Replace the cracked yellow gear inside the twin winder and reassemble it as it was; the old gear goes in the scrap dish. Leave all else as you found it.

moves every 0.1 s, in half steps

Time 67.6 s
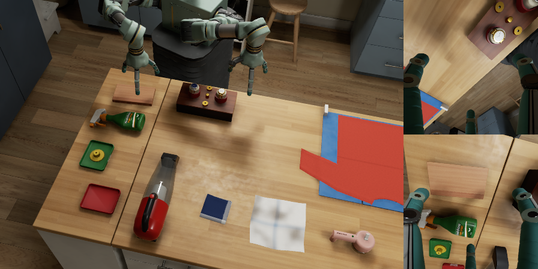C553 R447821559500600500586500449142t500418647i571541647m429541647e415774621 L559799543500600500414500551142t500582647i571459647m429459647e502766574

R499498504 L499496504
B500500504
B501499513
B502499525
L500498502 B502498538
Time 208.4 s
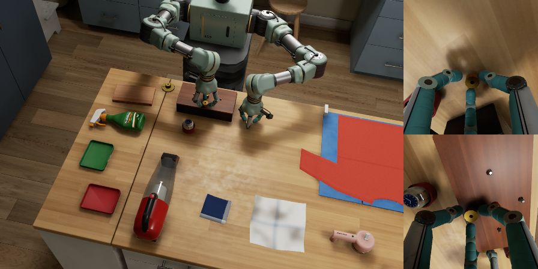C553 R517838543500600500578500562032t500476646i521512647m479512646e461778585 L566855531500600500477500403033t500525647i521487646m479488646e628798565

R499498504500362500500
R498498502500362500500
R498498502500362500500
R498496502500362500500
R498498502500362500500
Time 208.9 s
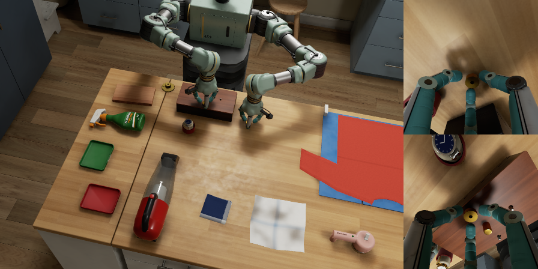C553 R517838543500600500482500598032t500476646i521512647m479512646e461776586 L566855531500600500477500403033t500525647i521487646m479488646e628798565

R499496504500362500500
R499498504500362500500
R499496504500362500500
R498498502500362500500
R498498502500362500500
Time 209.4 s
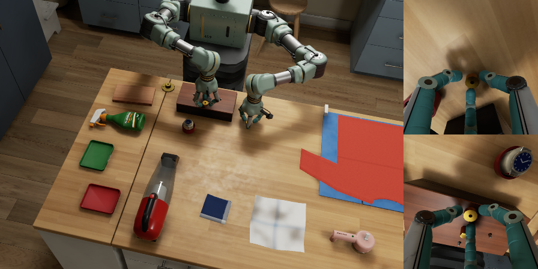C553 R517838543500600500405500531032t500476646i521512647m479512646e462774587 L566855531500600500477500403033t500525647i521487646m479488646e628798565

R498498502500362500500
R498498502500362500500
R499498504500362500500
R499498504500362500500
R499498504500362500500
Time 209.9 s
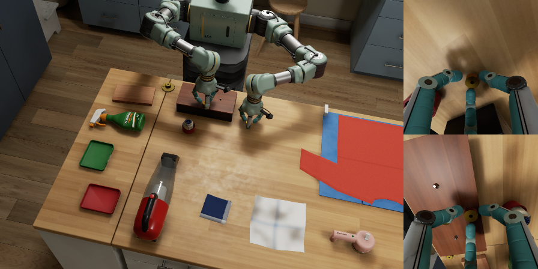C553 R517838543500600500420500440032t500476646i521512647m479512646e462773587 L566855531500600500477500403033t500525647i521487646m479488646e628798565

R498498502500362500500
R498500502500362500500
R498502502500370500500
R498502502500410500500
R498500502500456500500
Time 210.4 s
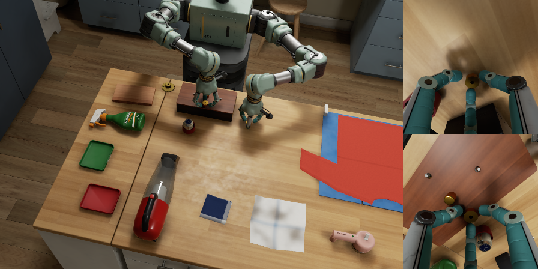C553 R517839543500600500510500401032t500476646i521512647m479512646e462773587 L566855531500600500477500403033t500525647i521487646m479488646e628798565

hold
hold
R499498504
Rt500503500i496498500m503499500
R499498504500502500500m504498500
R498498502500506500500t500504501i496498500
